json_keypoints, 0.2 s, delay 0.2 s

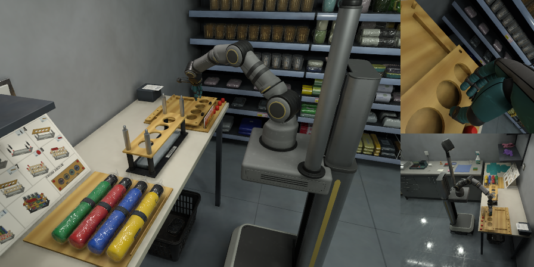R 511 -335 948, 0 0 -100, 0 -100 0, 28, tips 13 19 104, 18 60 105, 3 60 105. Base. Camera 75 965 1524, 27 -82 -51, -95 -30 -2
{"arm": {"points": [510.7, -335.8, 1068.1, 511.0, -311.3, 948.1, 511.2, -359.6, 948.0], "thumb": [13.0, 19.0, 104.1], "index": [17.6, 59.9, 105.2], "middle": [3.2, 59.9, 104.9]}, "base": [0.0, 0.0, 0.000]}

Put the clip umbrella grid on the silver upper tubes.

{"arm": {"points": [510.9, -337.0, 1061.6, 511.1, -313.3, 941.6, 510.6, -361.4, 941.7], "thumb": [13.1, 18.8, 104.1], "index": [17.6, 60.2, 105.2], "middle": [3.2, 60.2, 105.0]}}
